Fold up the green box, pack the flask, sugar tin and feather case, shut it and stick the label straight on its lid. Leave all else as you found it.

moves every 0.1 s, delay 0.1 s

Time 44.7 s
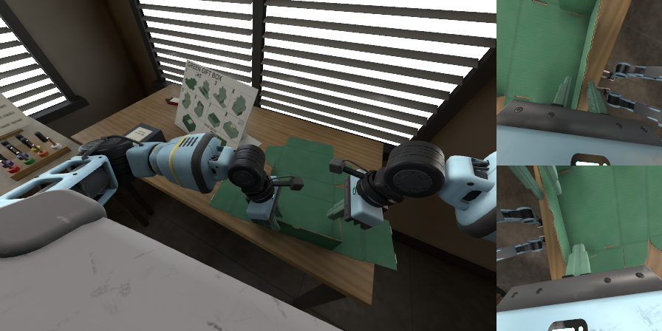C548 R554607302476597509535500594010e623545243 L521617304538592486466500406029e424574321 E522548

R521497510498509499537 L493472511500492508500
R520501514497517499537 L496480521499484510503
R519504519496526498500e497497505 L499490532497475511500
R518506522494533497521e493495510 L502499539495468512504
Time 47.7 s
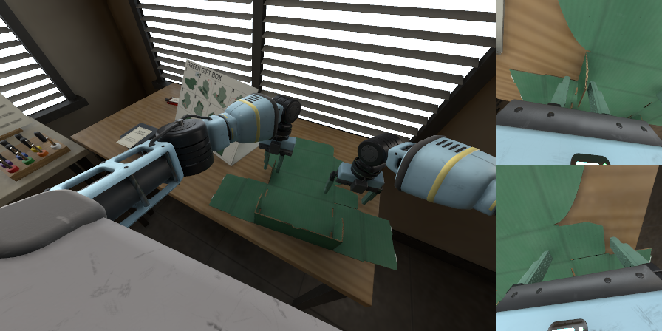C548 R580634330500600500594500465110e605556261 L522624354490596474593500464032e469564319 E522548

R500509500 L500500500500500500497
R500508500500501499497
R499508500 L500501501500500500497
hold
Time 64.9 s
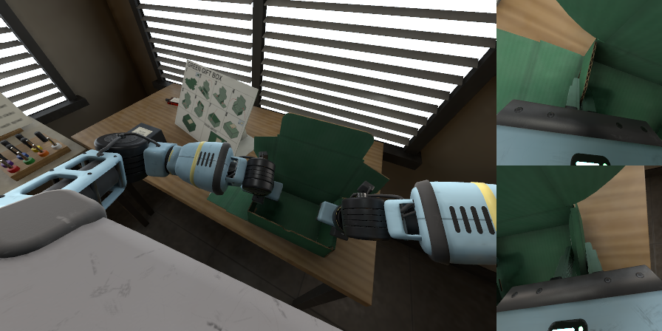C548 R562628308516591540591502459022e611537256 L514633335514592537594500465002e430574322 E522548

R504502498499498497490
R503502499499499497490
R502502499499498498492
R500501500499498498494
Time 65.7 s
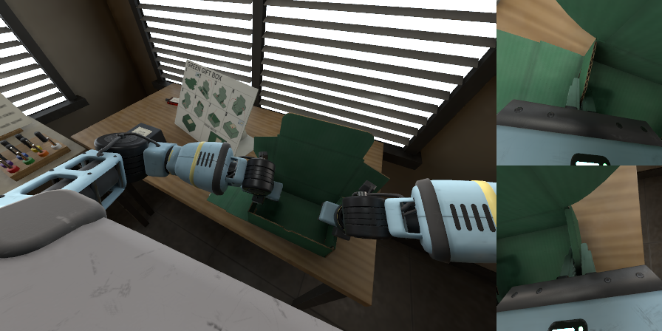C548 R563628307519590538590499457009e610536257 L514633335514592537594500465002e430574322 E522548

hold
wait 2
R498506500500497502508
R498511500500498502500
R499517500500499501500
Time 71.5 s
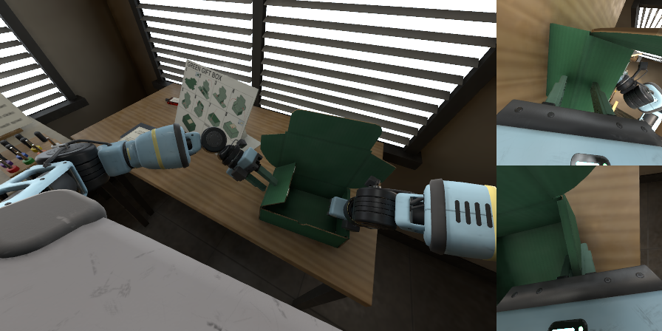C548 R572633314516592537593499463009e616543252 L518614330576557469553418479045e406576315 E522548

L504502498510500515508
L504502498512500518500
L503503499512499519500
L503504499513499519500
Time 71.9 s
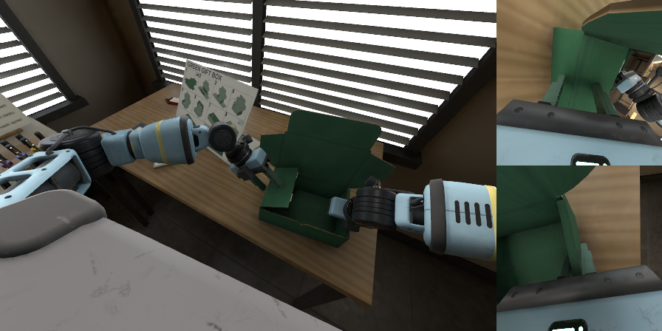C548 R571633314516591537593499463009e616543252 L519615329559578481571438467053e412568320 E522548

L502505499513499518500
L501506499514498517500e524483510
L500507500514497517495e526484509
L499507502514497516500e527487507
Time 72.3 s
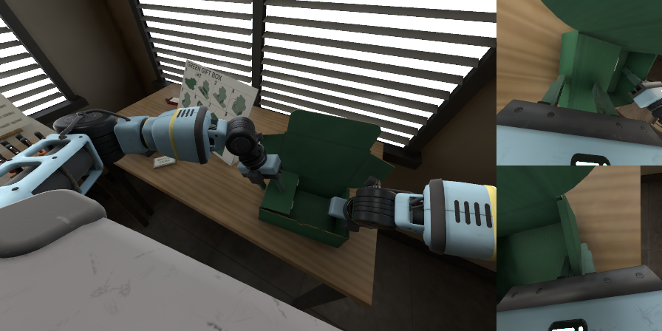C548 R571633314515591537593500463009e615543252 L520617329538593500585465460053e423561325 E522548

L499506503514497515489
L498506503513497513500
L498507503512497511495
L498509504511497508500
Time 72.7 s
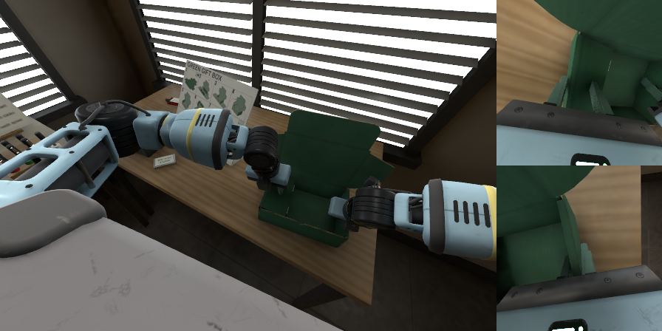C548 R571633314515592537593500462009e615544252 L520619330519596521591491460038e433558326 E522548

L499511504510497505497
L499515503508498503500
L500518503507500501497
L500520502506500499500
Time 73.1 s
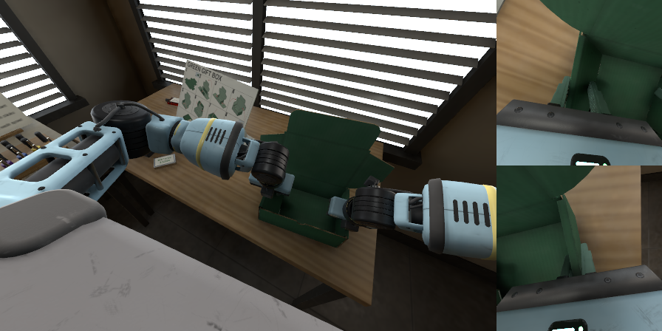C548 R571633314515592537593500462009e615544252 L520623332514593533593500462033e437559326 E522548

L501520501505500498492e501508499
L499514501e500505499
L499508500501501500490
L497506501
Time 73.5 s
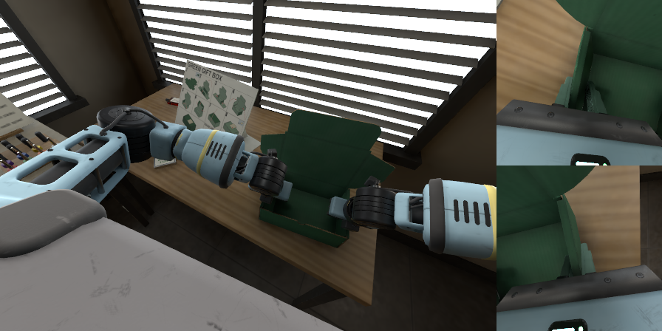C548 R572633314516592537593499462009e616544252 L520628333516590540593499463025e437561326 E522548

L495506501499501501490
L494505502499501502490
L493504502500500503490
L494504502500500503490
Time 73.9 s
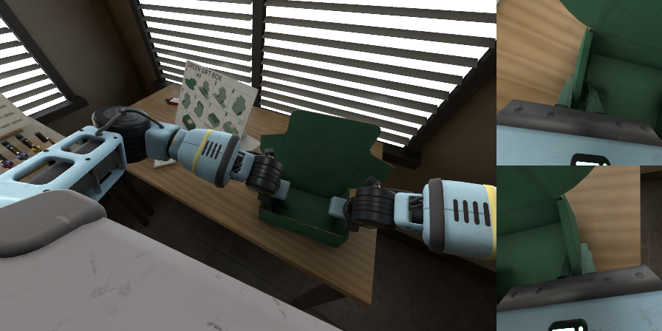C548 R571633314515592537593500462009e615544252 L519627333518590539593498463021e435561326 E522548

L496504501500501503490
L497503501500501503491
L498502500500500502493
L500501500500500502495
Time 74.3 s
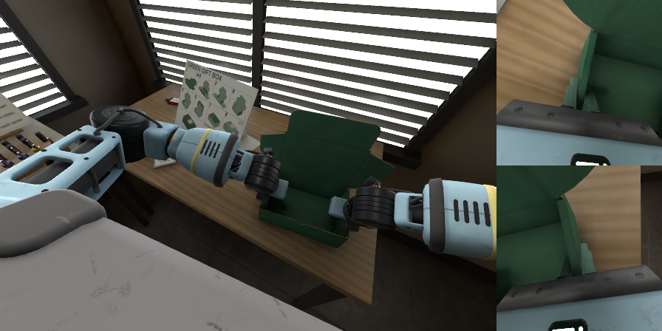C548 R571633314515592537593499462009e615543252 L518627333516591539593499463009e435561326 E522548

L501500499500501501495
hold
hold
L500506499499501500508
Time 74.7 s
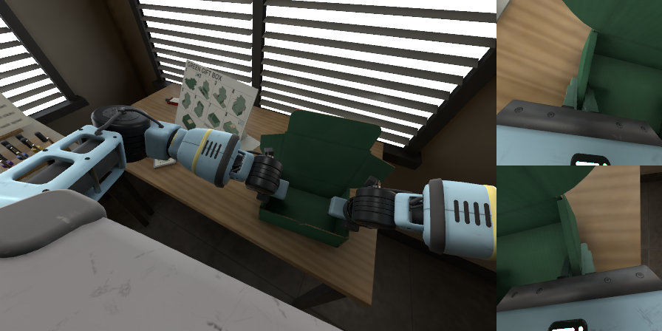C548 R571633314516592537593499462009e615543252 L518627333516590540593500463009e435561326 E522548

L500512499
L500518499
L500520499
L499521500
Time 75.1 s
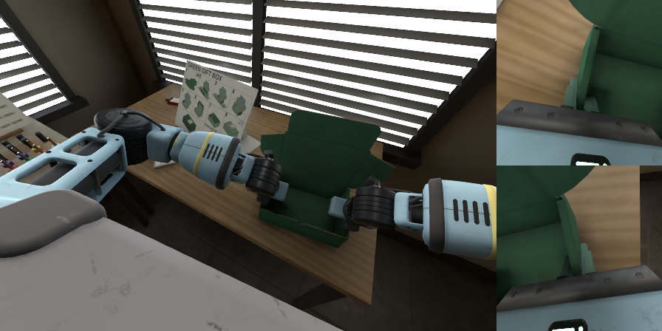C548 R572633314515592536593499462009e615544252 L518631334516590540593500463010e436563326 E522548

L500520500e502507499
L499517500
L499516500
hold
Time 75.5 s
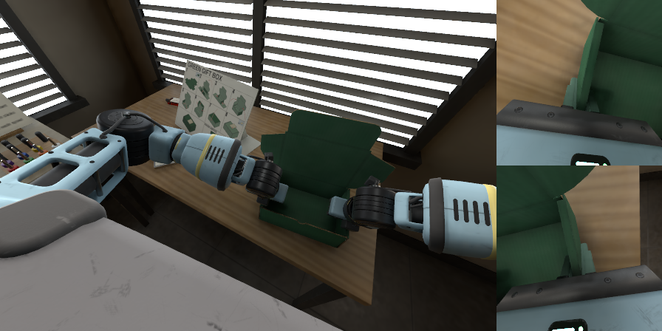C548 R572633314516592536592499462009e615544253 L518632334515591539593500463010e436563326 E522548

hold
R499499502501499500510 L500511501501501500510
R500498502501499500517 L500507500500500500517
R500498501500500500500 L500502500
R501496499 L500495501501500500503
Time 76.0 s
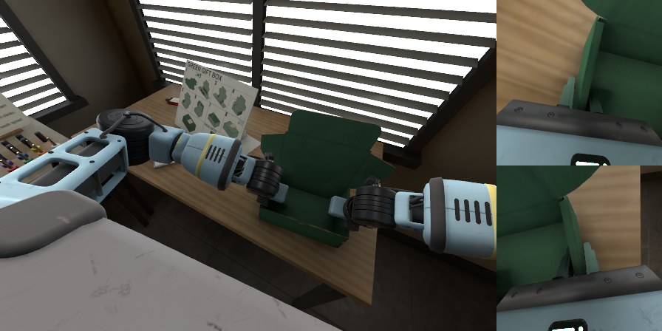C548 R571633314515592537593500462025e616543252 L518632333515591538593500463025e436563326 E522548

R499480496497500501500e500483498 L500477500498500501500
R497463493495500502504e502471494 L499459498494500502500
R494456492494499503500 L495454498492501503500
R490460490493498503507 L489459499492503503508
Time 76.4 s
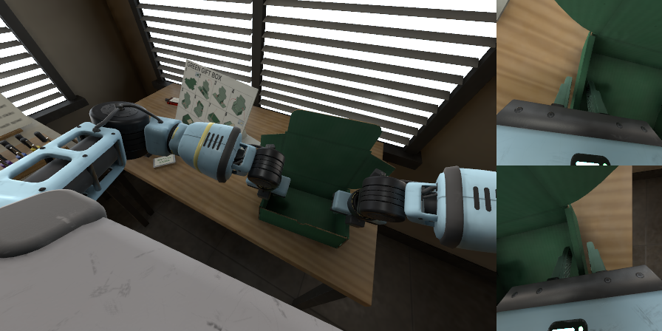C548 R570622312514594532593499462030e617534250 L518620332513594532593500462028e435555327 E522548

R482466489494494502500 L479466501493506503500
R473472488496489502511 L468474502494508504507
R461480485498484501500e491485506 L455483504495511504500
R452486482499480500513e484487513 L445489506496514504509e445489488
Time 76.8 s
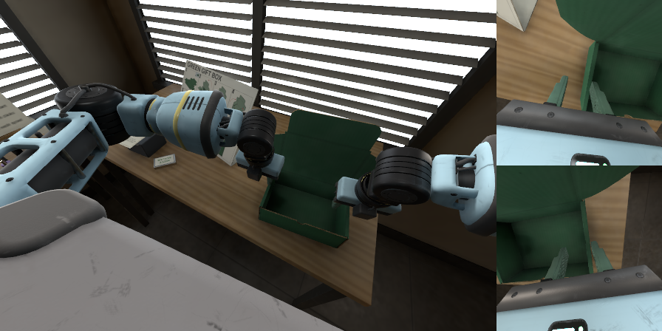C548 R561608306507596526597500474048e615526249 L506606333510597522588501453043e421548326 E522548

R446491481499477500500e480491518 L439493507496516503500e442491482
R444493480499476500512 L438495508497516503508e442494477
R443494479500476500500 L438497507497516504500
R443493480500475500513 L438495507497517504508
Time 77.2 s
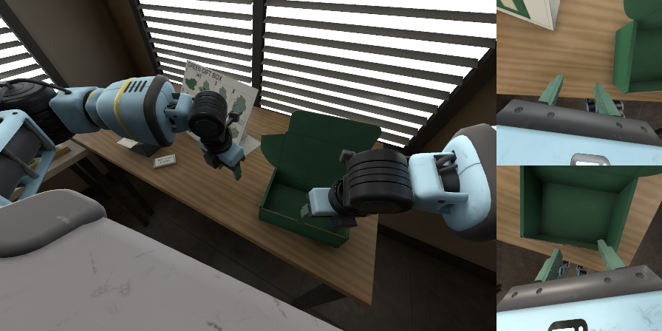C548 R541604299499597526600500504072e608523256 L483603336510598515576502436060e401546319 E522548

R443494480500475500500 L438495508497517504500
R442494479500475501512e464497522 L438495508497516504508
R443494479500475501500e462496520 L437495508497516504500
R443494479500475500513e460498519 L437495508497517504509
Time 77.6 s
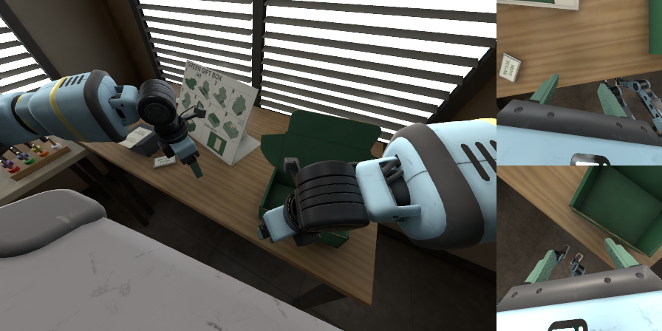C548 R512601289488597523589500546097e589521268 L452601340507599508555503417076e377545301 E522548

R443494478500475500500 L437496508497517504500
R448494480500477500500 L437495508497517504508
R468497487500486500500 L437495507497516504500
L442495507497515504500
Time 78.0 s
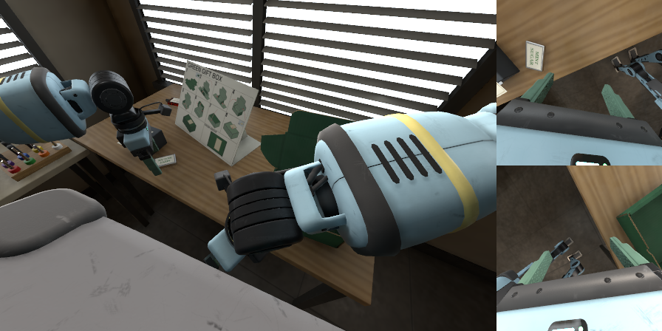C548 R491599281482597518570499572110e575522273 L428599343504600503535501406093e368545291 E522548

R500500500500500501500 L465497505499510503500
R502500501 L489499502
R501500501
hold
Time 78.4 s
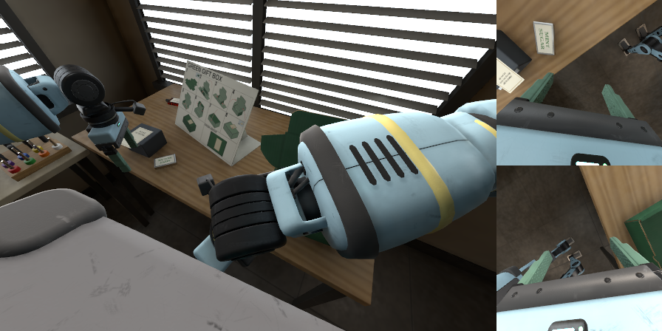C548 R488599280481597518567500574110e573523274 L412598345500600500521500402093e364545284 E522548

hold
hold
B500501500
B500503499
B500505497
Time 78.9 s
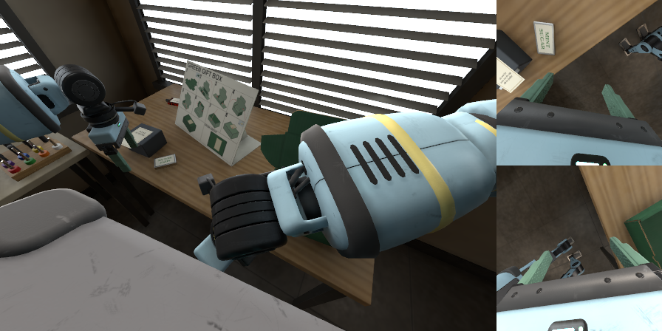C548 R488599280481597518567500574110e573523274 L412598345500600500521500402093e364545284 E522548

B500507496
B501510495
B501512494
B501514493
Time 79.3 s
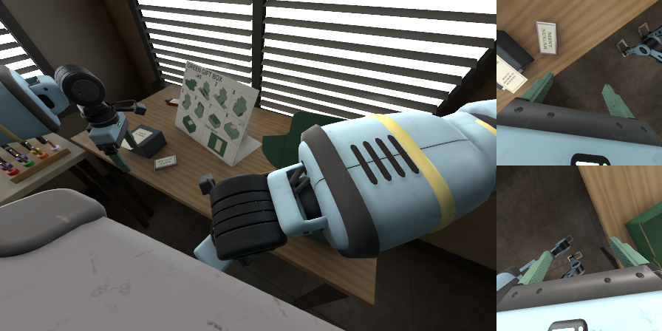C548 R488599280481596518567500574110e573523274 L412598345500600501521501402093e364545285 E522548

B502517491
B502520490
B502522489
B502523488
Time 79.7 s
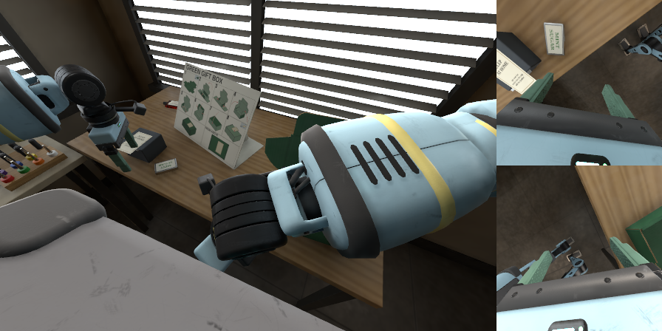C548 R488599280481597518567500574110e572523274 L412598345500600500521500402093e363545286 E522548

B502525487
B502527486
B502529485
B503531485
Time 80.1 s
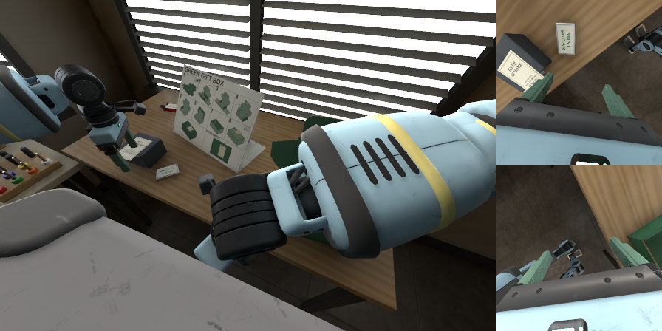C548 R488599280481597518567500574110e572523274 L412598345500600500521501402093e363545286 E522548

B503532484
B503533483
B503535482
B504536482
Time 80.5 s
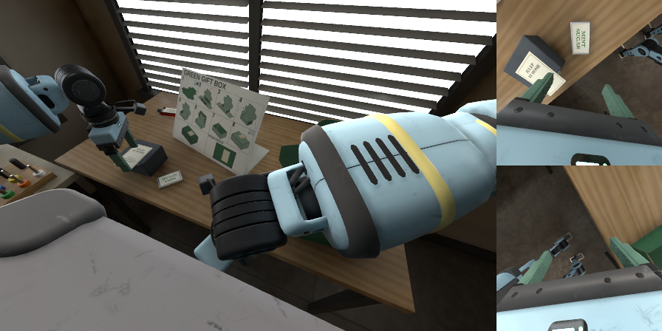C548 R488599280481597518567500574110e572523274 L412598345500600500521500402093e363545286 E522548

B504537481
B503538481
B503539480
B504539480
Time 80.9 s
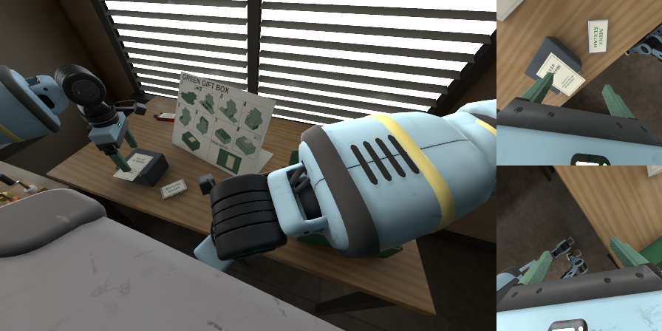C548 R488599280481597518567500574110e573523274 L412598345500600500521500402093e364545284 E522548

B504539480
B504539480
B504540480
B503540480
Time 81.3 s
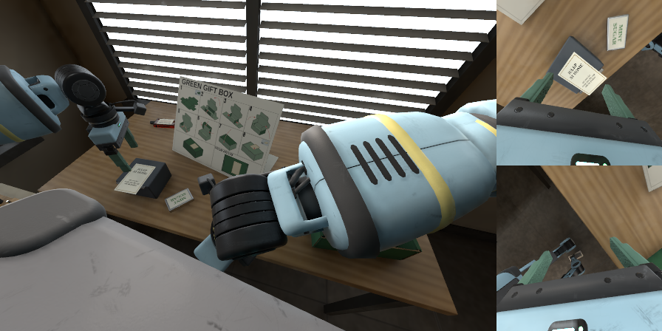C548 R488599280481597518567500574110e572523274 L412598345500600500521500402093e363545286 E522548

B503539480
B504538480
B504538481
B503538481
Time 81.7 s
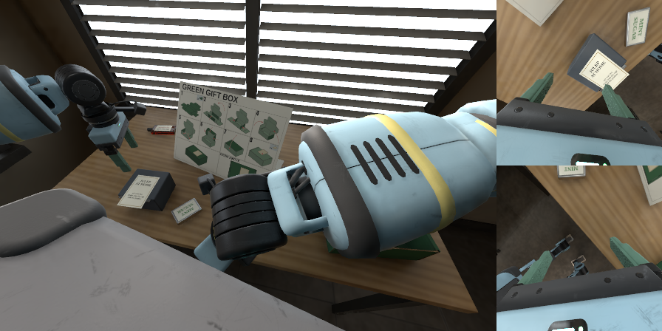C548 R488599280481597518567500574110e572523274 L412598345500600500521500402093e363545286 E522548

B503537481
B503535482
B503534483
L501500500 B503533483
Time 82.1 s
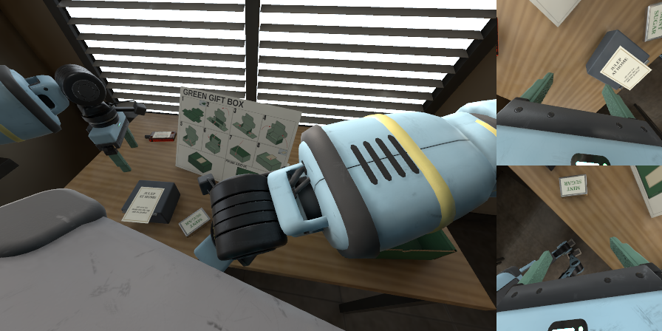C548 R489599280481597518567500574110e572523274 L412598345500600500521500402093e363545286 E522548

B503531484
B503530485
B503528486
B502526487
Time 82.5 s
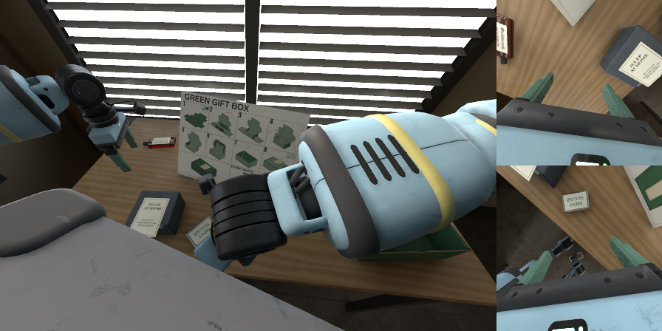C548 R488599280481597518567500574110e572523274 L412598345500600500521500402093e363545286 E522548

B502524488
B502522488
B502520489
B502518491
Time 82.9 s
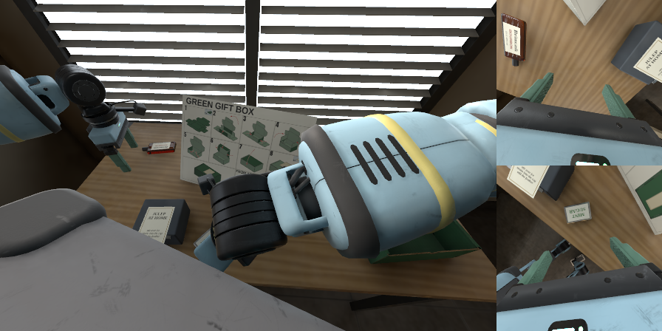C548 R489599280481597518567500574110e573523274 L412598345500600500521500402093e364545285 E522548

B501516492
B501514493
B501511495
B501508496
